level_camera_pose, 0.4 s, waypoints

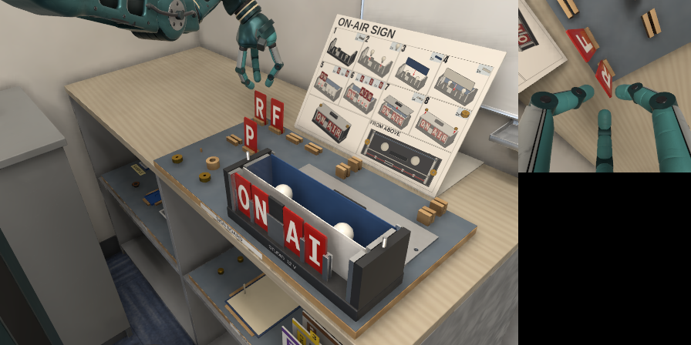R -26 419 1016, 0 100 1, -93 0 36, 32, tips 0 -24 153, 21 12 153, -21 12 152. Base. Camera 555, -3 57 82, 100 6 0
R494605504500600501407500536032t500500500i500500500m500500500 B500500500

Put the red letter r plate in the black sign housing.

R494611504500600500407500536021t500507500i495497500m504498500
